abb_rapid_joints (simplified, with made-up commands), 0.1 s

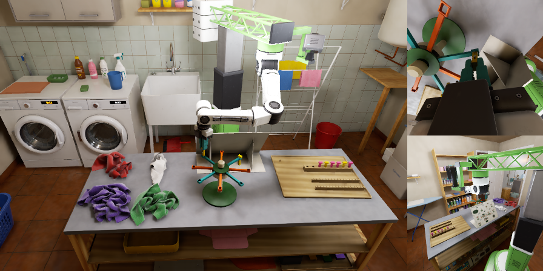R joints 26 74 86 88 -74 -93 -37, 479 -482 249, 0 0 -100, -97 -25 0, 11. Torso joints 586. Base. Camera 1481 -978 1074, -74 37 -56, 44 90 0
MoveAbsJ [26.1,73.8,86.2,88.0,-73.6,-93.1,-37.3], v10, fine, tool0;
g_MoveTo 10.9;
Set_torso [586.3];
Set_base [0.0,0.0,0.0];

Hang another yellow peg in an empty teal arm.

MoveAbsJ [26.1,73.2,86.6,87.6,-73.0,-92.7,-37.1], v30, fine, tool0;
g_MoveTo 0.0;
